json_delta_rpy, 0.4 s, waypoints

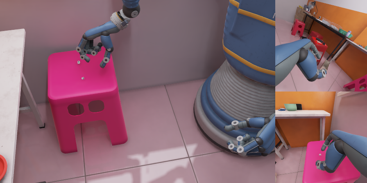R 543 -681 564, 49 14 -86, 37 -93 6, 32, tips 28 29 193, 31 105 179, 11 69 120, -18 65 107. L 562 31 540, 31 -82 -48, -95 -32 -6, 34, tips 28 -29 193, 31 -108 178, 11 -70 120, -18 -65 106. Camera 1289 95 1573, -53 -37 -76, -56 83 -1

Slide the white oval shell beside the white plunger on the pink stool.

{"right": {"position": {"x": -5.9, "y": -29.5, "z": -14.5}, "rotation": {"roll": -5.7, "pitch": 9.8, "yaw": 4.0}, "grip": 0.08, "thumb": {"thumb_x": 1.4, "thumb_y": 16.4, "thumb_z": -17.4}, "index": {"index_x": 0.3, "index_y": -6.8, "index_z": 0.1}, "middle": {"middle_x": 0.0, "middle_y": 0.0, "middle_z": -0.1}, "ring": {"ring_x": -0.4, "ring_y": 0.5, "ring_z": 0.0}}, "left": {"position": {"x": -0.1, "y": 0.0, "z": 0.1}, "rotation": {"roll": -0.1, "pitch": 0.0, "yaw": 0.0}, "grip": 0.14, "thumb": {"thumb_x": 1.4, "thumb_y": -9.6, "thumb_z": -10.9}, "index": {"index_x": 1.1, "index_y": 3.7, "index_z": -0.7}, "middle": {"middle_x": 0.0, "middle_y": 0.0, "middle_z": -1.0}, "ring": {"ring_x": 0.0, "ring_y": 0.0, "ring_z": -1.0}}}
